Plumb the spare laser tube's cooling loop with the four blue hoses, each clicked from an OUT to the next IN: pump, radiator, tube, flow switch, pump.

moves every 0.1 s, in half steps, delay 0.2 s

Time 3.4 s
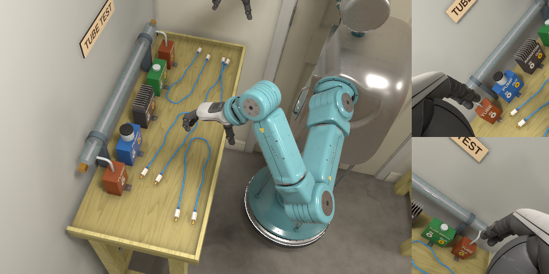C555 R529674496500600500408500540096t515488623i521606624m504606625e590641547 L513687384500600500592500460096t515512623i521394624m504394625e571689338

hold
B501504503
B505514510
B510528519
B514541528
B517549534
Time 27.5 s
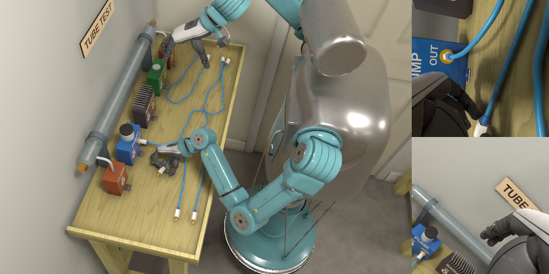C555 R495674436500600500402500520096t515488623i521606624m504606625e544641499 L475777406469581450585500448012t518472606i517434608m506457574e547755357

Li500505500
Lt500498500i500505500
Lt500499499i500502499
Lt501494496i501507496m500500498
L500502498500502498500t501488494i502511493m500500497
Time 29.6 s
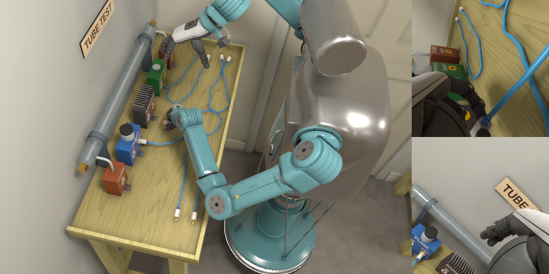C555 R495674436500600500402500520096t515488623i521606624m504606625e544641499 L476766452446584506487499401002t517466606i522443608m507455563e528742362

L476516513
L486508506500504500500
L494504500t501490495i502510494
Lt501495497i501506497
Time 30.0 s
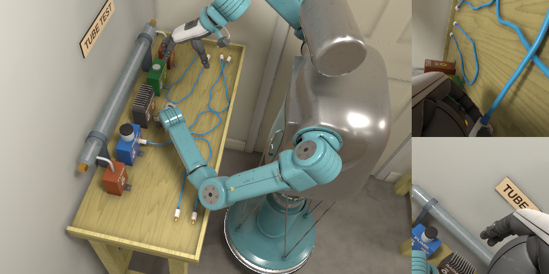C555 R495674436500600500402500520096t515488623i521606624m504606625e544641499 L470770457448584515472500404003t518466606i518443608m507455563e522737367

hold
L500500500
hold
hold
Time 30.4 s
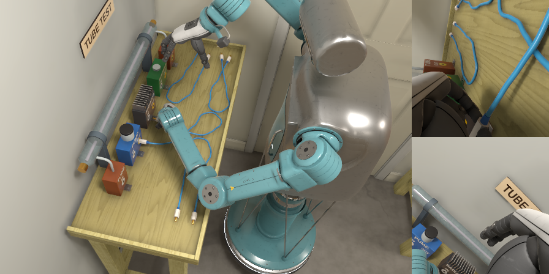C555 R495674436500600500402500520096t515488623i521606624m504606625e544641499 L470771457448584515471500404003t518466606i518442608m507455563e522737367

hold
hold
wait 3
L494502502500494500500
L486506502500490500500
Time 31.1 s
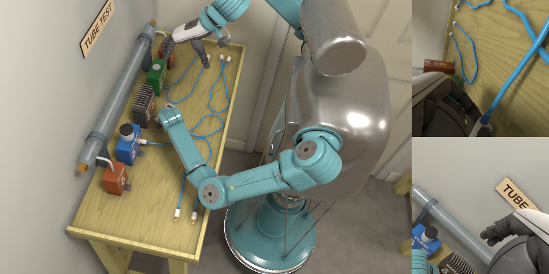C555 R495674436500600500402500520096t515488623i521606624m504606625e544641499 L470771457448584515472500404003t518466606i518442608m507455563e522737367

L484506502
L486502502
L486498504
L488496502
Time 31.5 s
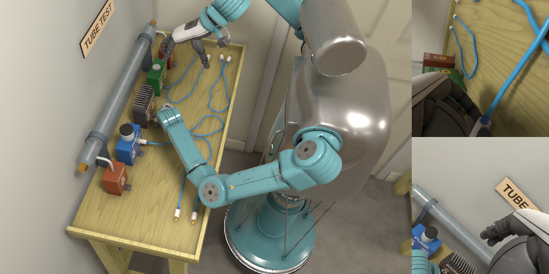C555 R495674436500600500402500520096t515488623i521606624m504606625e544641499 L468772457448584513476500403003t518466606i518442608m507455563e522737369

L488492502
L488488502
L484490502500502502500
L480492501502504502500t499493497i501508496
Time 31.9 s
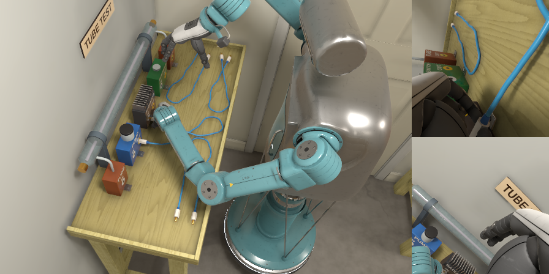C555 R495674436500600500402500520096t515488623i521606624m504606625e544641499 L465771458448584513476500403003t518466606i518442608m507455563e521735370

L478496501500506500500t499492496i502510494
L478496501500508500500t499490495i502511493
L478496499500508500500t499489494i502512492
L478494497500506502500t499488494i503513492
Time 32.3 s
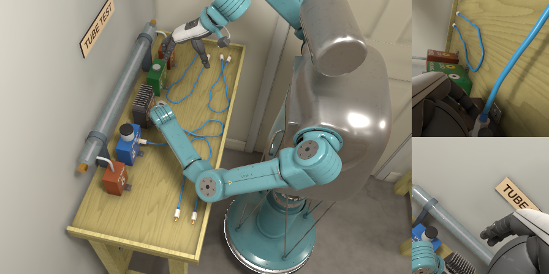C555 R495674436500600500402500520096t515488623i521606624m504606625e544641499 L462770458448584515473500404003t519466606i518442608m507455563e519733372

L484494496t499487493i503514491
hold
hold
hold
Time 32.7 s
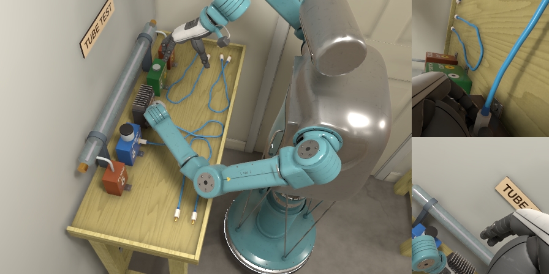C555 R495674436500600500402500520096t515488623i521606624m504606625e544641499 L460770459449584517468500405003t520466606i518442608m507455563e518731373

L494496496
L496498496
L498500498
L500500498
L502500498
